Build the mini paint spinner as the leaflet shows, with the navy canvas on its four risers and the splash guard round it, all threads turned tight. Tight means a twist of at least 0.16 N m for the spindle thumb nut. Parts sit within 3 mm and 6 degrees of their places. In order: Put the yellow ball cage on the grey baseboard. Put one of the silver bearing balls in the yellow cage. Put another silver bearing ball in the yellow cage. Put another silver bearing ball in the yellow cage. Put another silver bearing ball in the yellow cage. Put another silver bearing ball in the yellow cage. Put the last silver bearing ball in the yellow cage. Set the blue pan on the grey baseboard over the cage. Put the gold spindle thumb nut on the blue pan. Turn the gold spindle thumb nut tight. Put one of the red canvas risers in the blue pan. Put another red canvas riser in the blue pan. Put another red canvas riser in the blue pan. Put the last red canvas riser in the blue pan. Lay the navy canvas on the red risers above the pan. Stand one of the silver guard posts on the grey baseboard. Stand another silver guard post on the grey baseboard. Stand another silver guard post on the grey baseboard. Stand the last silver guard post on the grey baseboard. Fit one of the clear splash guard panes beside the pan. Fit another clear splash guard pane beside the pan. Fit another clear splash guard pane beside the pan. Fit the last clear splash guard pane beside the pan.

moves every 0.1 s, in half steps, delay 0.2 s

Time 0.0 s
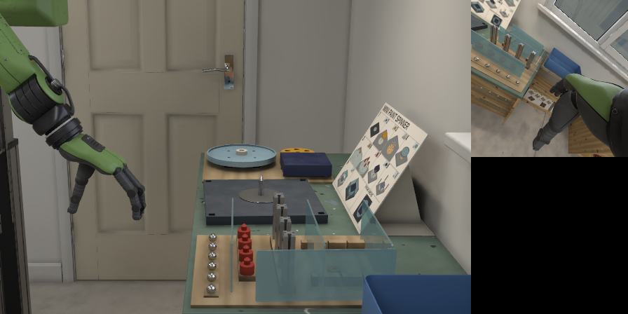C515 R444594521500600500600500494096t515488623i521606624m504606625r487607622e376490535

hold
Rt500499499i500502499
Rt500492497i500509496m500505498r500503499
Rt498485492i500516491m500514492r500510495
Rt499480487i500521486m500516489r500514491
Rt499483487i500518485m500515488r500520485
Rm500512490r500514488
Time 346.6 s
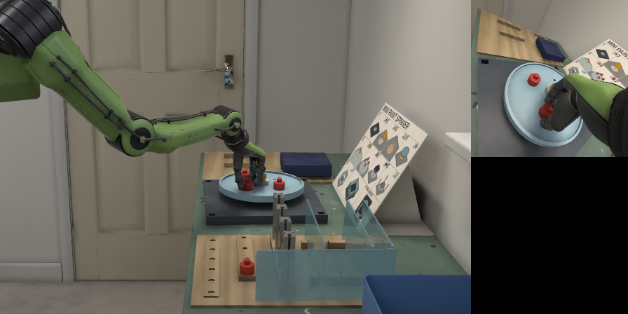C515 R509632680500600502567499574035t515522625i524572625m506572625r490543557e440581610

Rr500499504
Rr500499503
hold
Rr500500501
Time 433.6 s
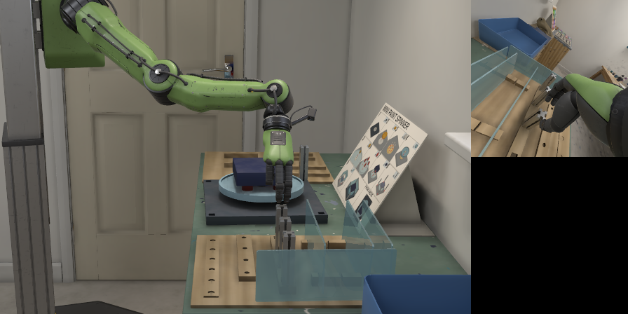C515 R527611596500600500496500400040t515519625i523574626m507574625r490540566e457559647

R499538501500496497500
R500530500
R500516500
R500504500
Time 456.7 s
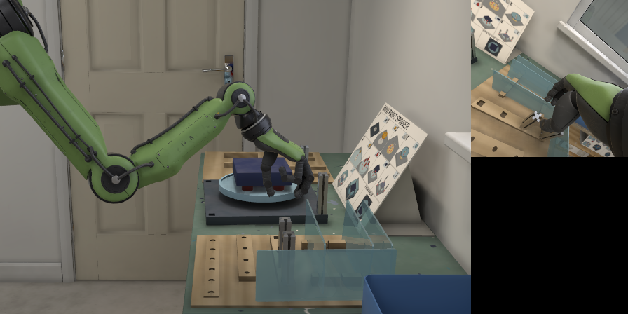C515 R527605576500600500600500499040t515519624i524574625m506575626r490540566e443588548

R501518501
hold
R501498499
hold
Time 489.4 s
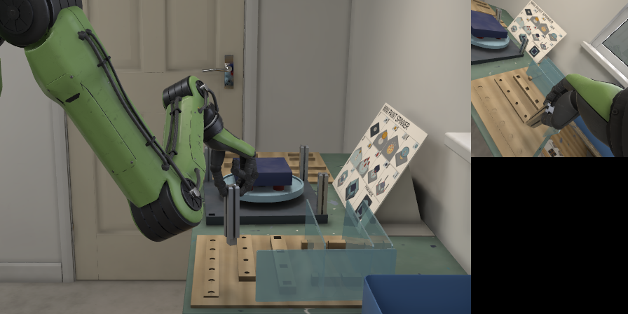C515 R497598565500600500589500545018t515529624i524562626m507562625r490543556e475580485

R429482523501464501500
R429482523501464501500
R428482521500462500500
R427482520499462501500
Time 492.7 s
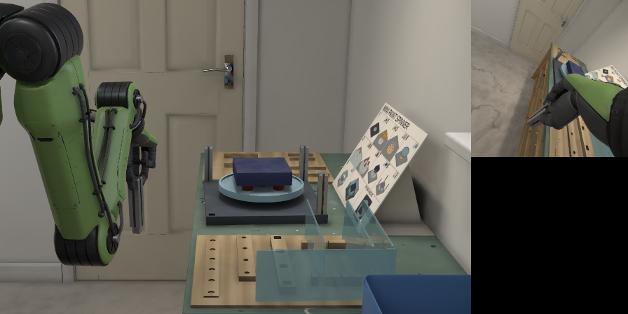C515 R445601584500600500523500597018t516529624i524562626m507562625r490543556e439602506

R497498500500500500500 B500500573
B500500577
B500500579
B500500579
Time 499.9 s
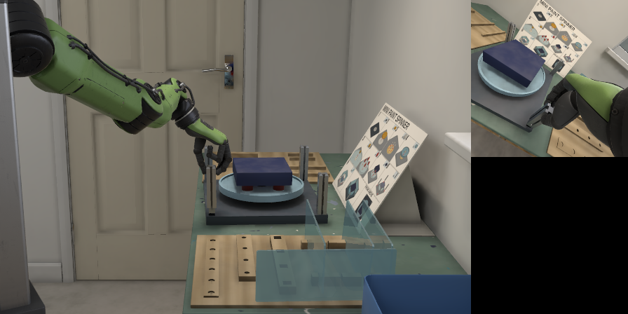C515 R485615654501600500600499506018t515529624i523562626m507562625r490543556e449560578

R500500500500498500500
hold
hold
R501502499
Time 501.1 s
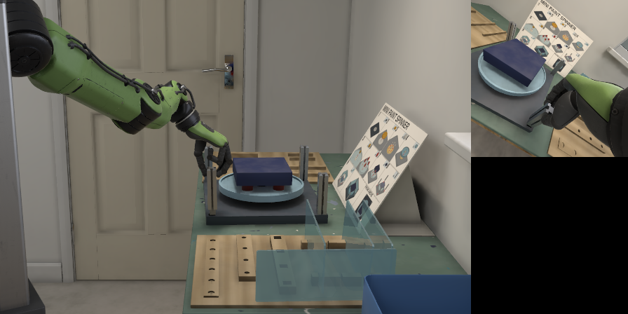C515 R486616654500600501600499506018t515529624i523561625m507562625r490543556e449560578

hold
R499504499
R499498499
R500494500499500499500
R500488500
hold
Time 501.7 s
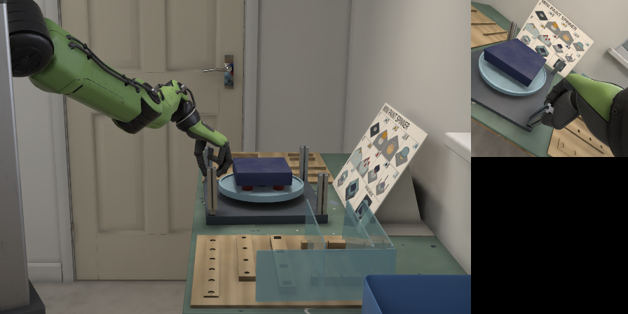C515 R486616654500600500600500507018t515529624i523561625m507562625r490543556e449560578

hold
hold
hold
R500500500500504503500
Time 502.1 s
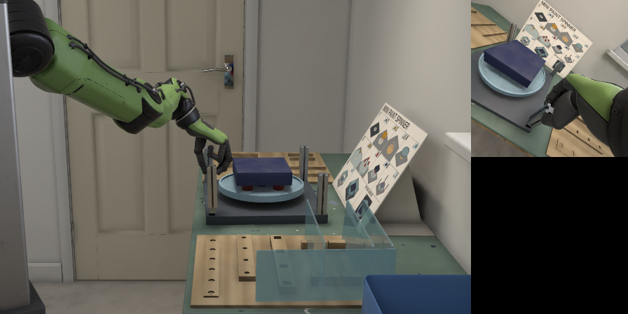C515 R486615654501600500600499507018t515528624i523561625m507562625r490543556e449560578

R501500499501508504500
R499502499
R499504499
R500504497
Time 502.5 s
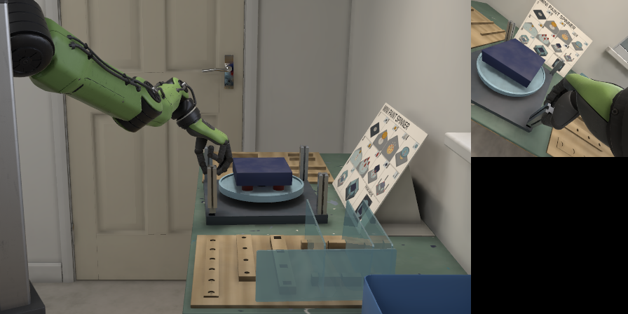C515 R486615654499600500600501504018t515528624i523561625m507562625r490543556e449559579

R501506499
R500508500
R499510499
hold
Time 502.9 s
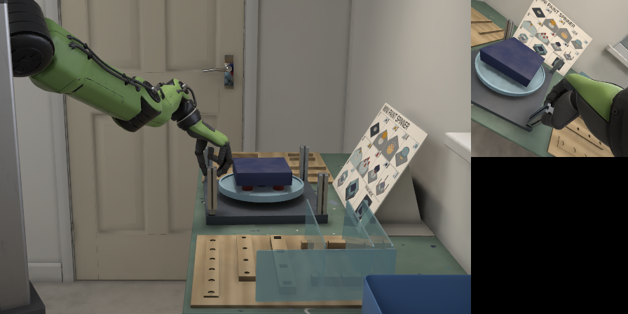C515 R486616654499600500600501504018t515528624i523561625m507562625r490543556e448559579

hold
hold
R500504500
R500498500
R500494500
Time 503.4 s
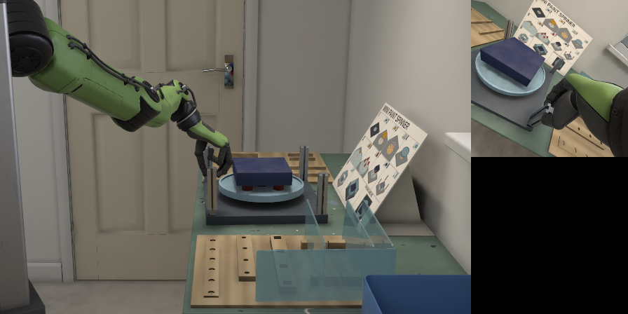C515 R486617654499600501600501504018t515528624i523561625m507562625r490543556e448559579

R500490500
R499490499
R499494499500500500500
hold
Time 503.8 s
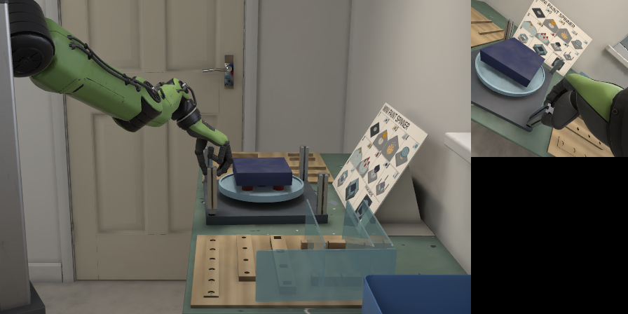C515 R486615654499600500600501503018t515528624i523561625m507562625r490543556e449559579

hold
R501498499
hold
R500498497499500501500
Rt504522493i498486495
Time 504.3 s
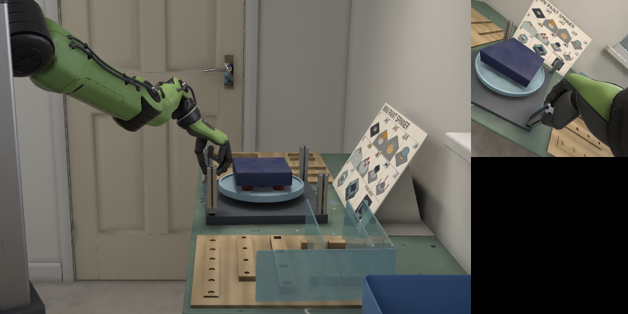C515 R486615654499600500600501503018t515528624i523561625m507562625r490543556e449559579

R499500499500500500500
hold
hold
hold
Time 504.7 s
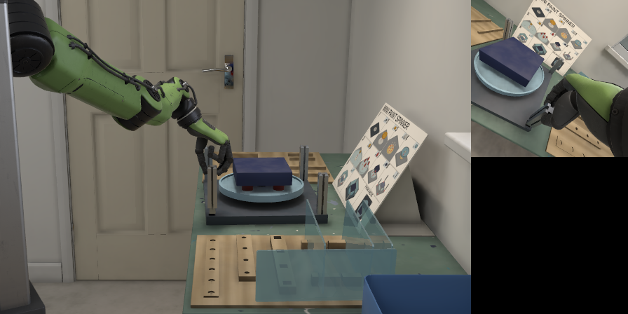C515 R486615653499600499600501503018t515528624i523561625m507562625r490543556e449559579

R498500504497490500500
R497500508494480500500
R497502505496486498500
hold
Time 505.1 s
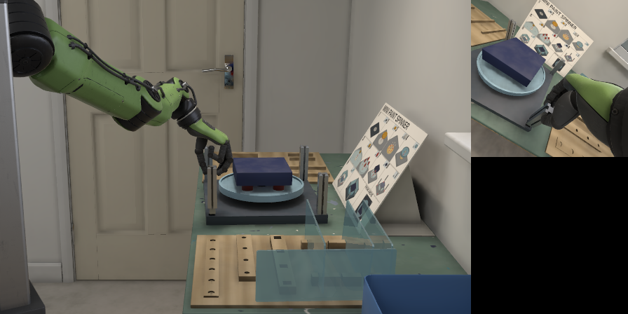C515 R486615654499600498600501508018t516528624i523562625m507562625r490543556e449559579

R500504500500498500500
R500506500
R499510499
R499510499
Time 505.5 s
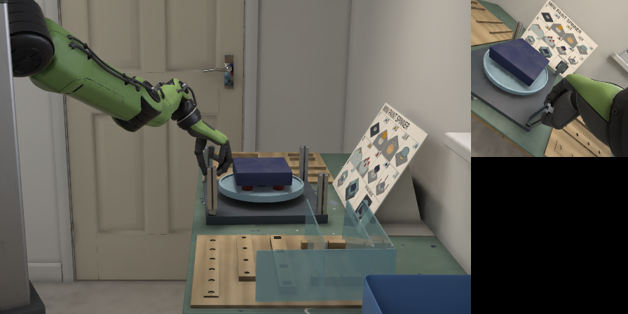C515 R486616654500600496599501513018t516528624i523562625m507562625r490543556e449559579

hold
hold
hold
R501512499503500500500
R501522499
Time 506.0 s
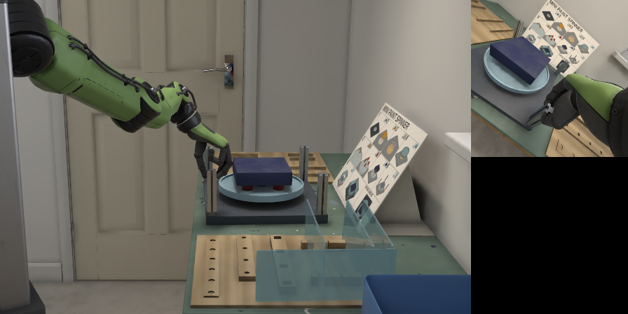C515 R486618654499600496599501513018t516528624i523562625m507562625r490543556e448559579

R500516497
hold
hold
hold
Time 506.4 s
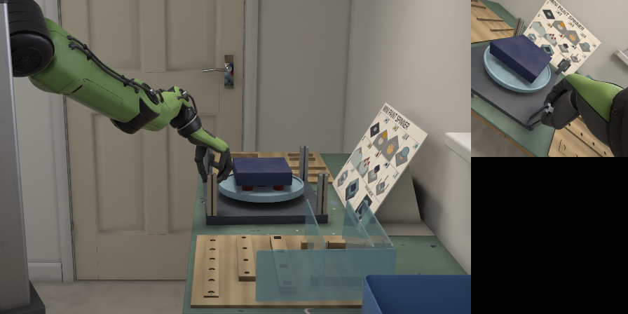C515 R486621654499600498599501513018t516528624i523562625m507562625r490543556e448560579

Rt501511497i499493498m499496499
Rt501500500i500499500m500499500
Rt500498500i500501500m500501500
Rt500498500i500503500m501503500
Rt500497500i500504500m500504500
Rt500493500i500510500m500509500r500499502
Rt500492500i500510500m499509500r500499505
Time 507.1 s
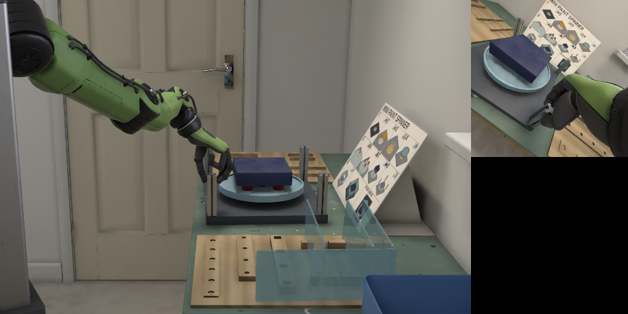C515 R486621654499600498599501513023t516526625i523563626m507563625r490543556e448560579

Rt500496500r500499505
R500500500r500499506
Rm500501500r500499505
Rm500501500r500499504
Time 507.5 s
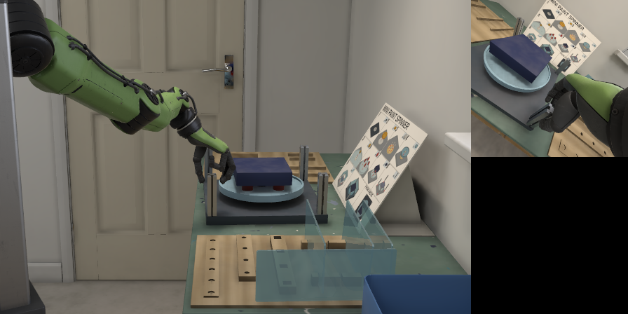C515 R486621654499600498599501513040t515519625i523574626m507573625r490542560e448560579

hold
hold
R500478500500506500500t500506500i500494500m500495500
R499456501500510500500
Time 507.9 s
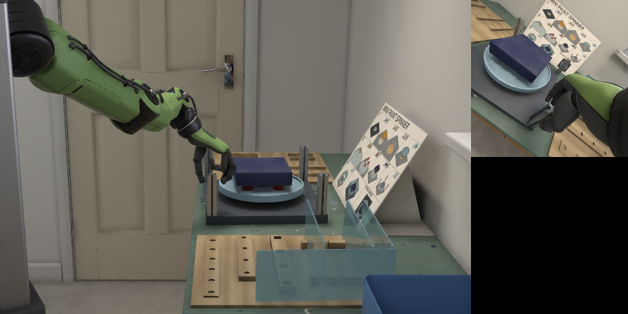C515 R486621654499600498599501513040t515519625i523575626m506574625r490541566e448560579

R496442501500512500500i500494500m500495500
R490442495500514500500t500501500i500498500m500499500
R478454493500514500500t500506499i500496499m500497499r500500499
R461470489500512500500t499503500i500498500m500497500r500500501
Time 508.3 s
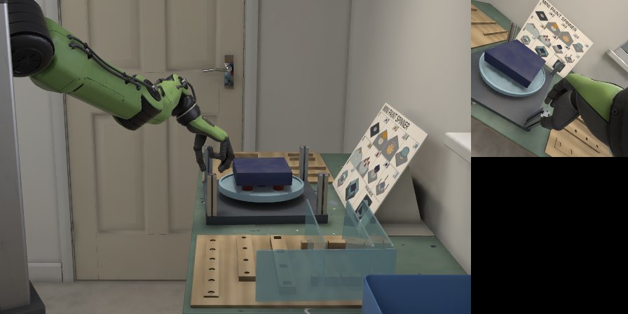C515 R485612654499600498600501506029t516525625i523568626m506569625r490540566e449558579

R436486485500510500500t500506498i500496499m500497499r500500499
R415496479t500499500i501500500m500499500r500500501
R404502476500496500500i500501500
R402504474500486500500
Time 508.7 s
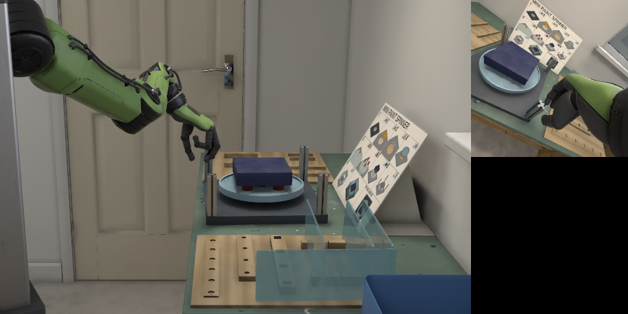C515 R475606652499600499600501497021t515530624i523565625m506566625r490540566e448560579

R409504476500476500500m500500501
R420506480500470500500
R429506483500466500500
R434506486499464501500
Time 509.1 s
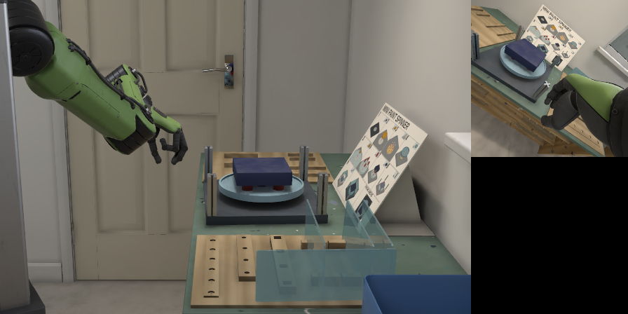C515 R455606646500600500600500510024t515527624i523566625m506566625r490540566e446569573

R438506488499464501500
R441506488501464501500
R444506488501464501500
R447506488500464500500
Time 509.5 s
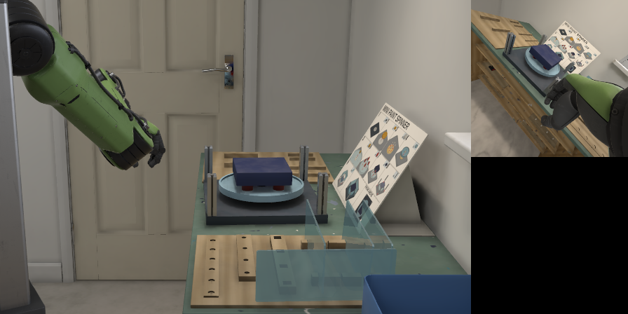C515 R443608643500600499595500533024t515527624i523567625m506566626r490540566e445576568

R450508489500466500500
R454508490500468500500
R462508494500476500500
R473506494501484501500
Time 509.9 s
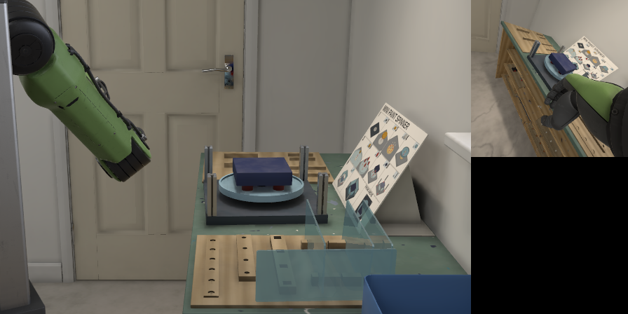C515 R431609640500600500581500559024t515527624i523567625m506566626r490540566e445581563

R485502498500492500500
R494502500
R499500501500500500500
hold
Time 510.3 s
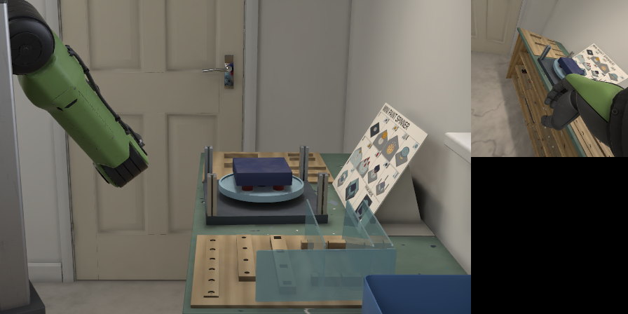C515 R426610639500600500574500567024t515527624i523567625m506566626r490540566e444583560

R500500500
B500500495
B500500485
B500500473
R501500499 B500500462
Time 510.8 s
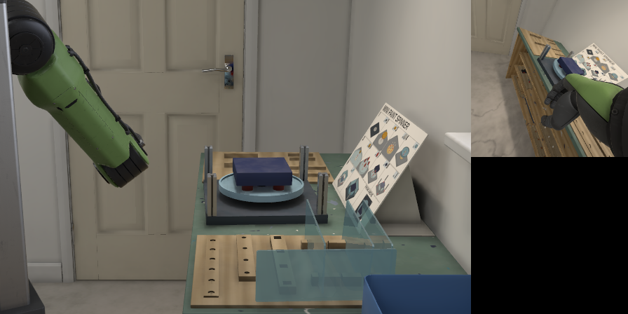C515 R427610639500600500575500567024t515527624i523567625m506566626r490540566e444583560

B500500453
R501500499 B500500444
B500500437
B500500431
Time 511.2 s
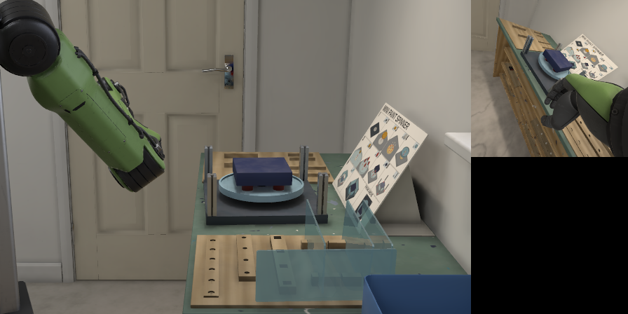C515 R447610633500600500582500557024t515527624i523567625m506566626r490540566e453583554

R501500499 B500500426
B500500423
B500500421
B500500420
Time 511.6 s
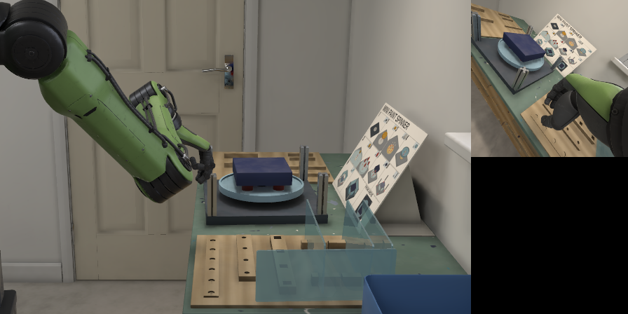C515 R479610616500600500592500538024t515527624i523567625m506566626r490540566e467583538

B500500421
B500500425
B500500429
B500500435
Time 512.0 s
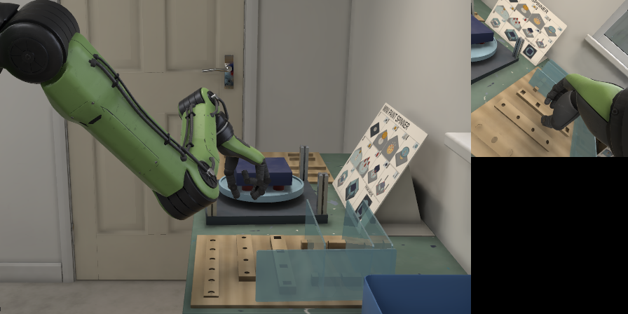C515 R510610590500600500599500515024t515527624i523567625m506566626r490540566e480583517

B500500442
B500500451
R499498501 B500500460
B500500470
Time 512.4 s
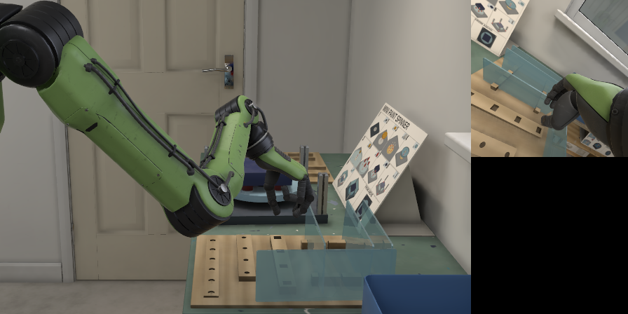C515 R527610567500600500600500498024t515527624i523567625m506566626r490540566e486583498

B500500481
B501500492
R499500501 B508500499
B522500501
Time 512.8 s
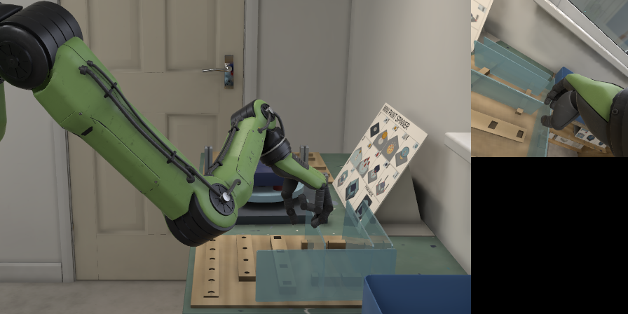C515 R535610553500600500599500489024t515527624i523567625m506566626r490540566e488583488

B537500501
B548500501
B552500501
B550500500
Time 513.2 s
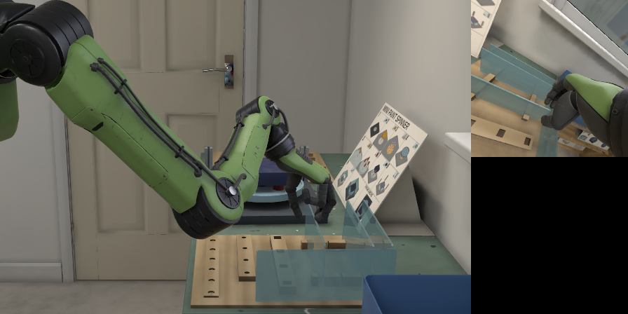C515 R539610564500600501599500489024t515527624i523567625m506566626r490540566e490583496

B541500500
B527500500
B511500501
B501500506
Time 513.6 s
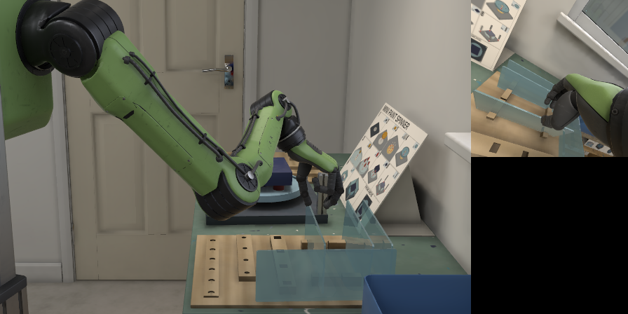C515 R545611584500600500599500489024t515527624i523567625m506566626r490540566e497583516

B498500511
B499500511
hold
R501502504
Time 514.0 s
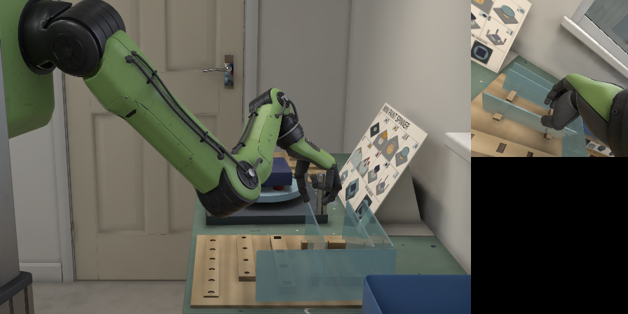C515 R544610586500600500600500490024t515527624i523567625m506566626r490540566e498583520

hold
hold
hold
hold
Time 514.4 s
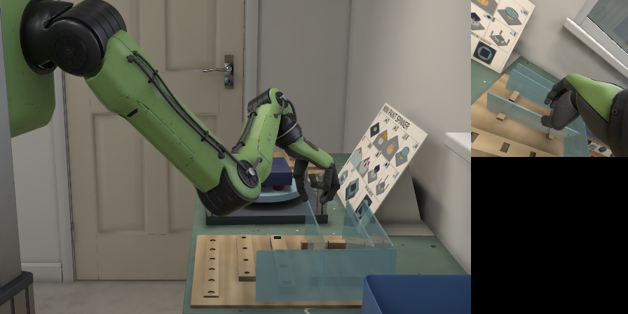C515 R543610588500600500600500491024t515527624i523567625m506566626r490540566e498583521

hold
hold
hold
R500504500
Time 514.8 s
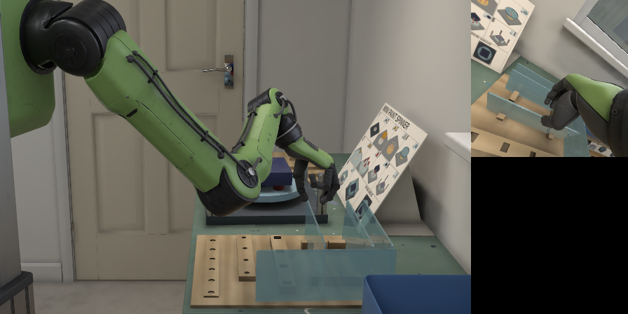C515 R543610588500600500600500491024t515527624i523567625m506566626r490540566e498583521

R500516500e500516500
R500530500e500532500
R500532500e501534501
R500520500e501522501
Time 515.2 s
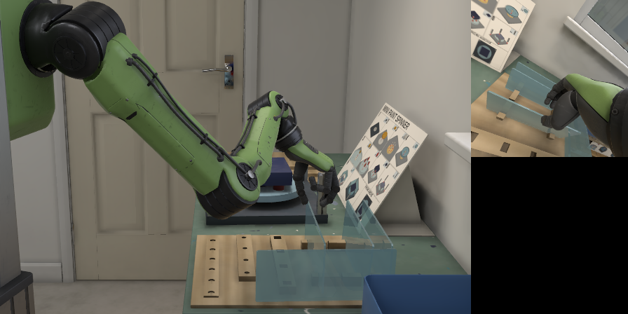C515 R543613588500600500600500491024t515527624i523567625m506566626r490540566e497584521

hold
hold
hold
hold
